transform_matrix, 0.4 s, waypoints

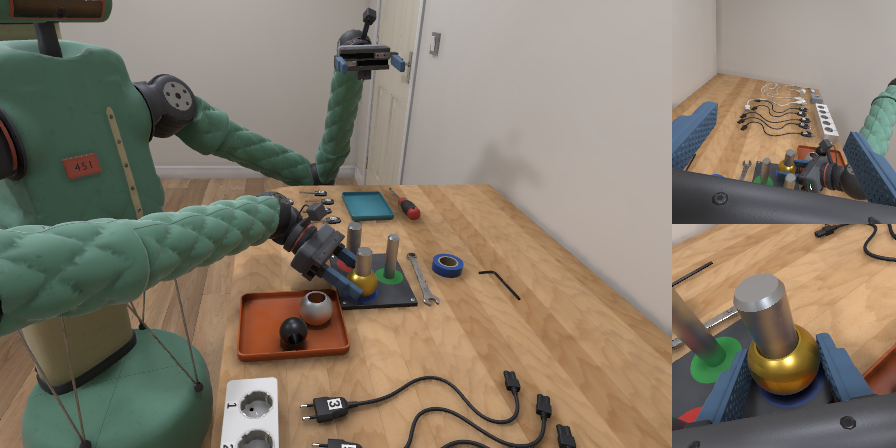R 750 73 32, 89 11 -43, 12 -99 0, 55. L 615 341 363, 62 -78 -7, -78 -62 -7, 110. Camera 1006 -511 481, -42 78 -46, 87 49 5
right matrix: 0.432 0.119 0.894 0.750 0.047 -0.993 0.109 0.073 0.901 -0.005 -0.434 0.032; gripper: 0.055
left matrix: -0.008 -0.784 0.621 0.615 -0.096 -0.618 -0.780 0.341 0.995 -0.066 -0.070 0.363; gripper: 0.110

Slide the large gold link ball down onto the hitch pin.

right matrix: 0.439 0.119 0.891 0.750 0.044 -0.993 0.111 0.073 0.897 -0.010 -0.441 0.033; gripper: 0.067
left matrix: -0.009 -0.784 0.621 0.615 -0.097 -0.618 -0.780 0.341 0.995 -0.067 -0.070 0.363
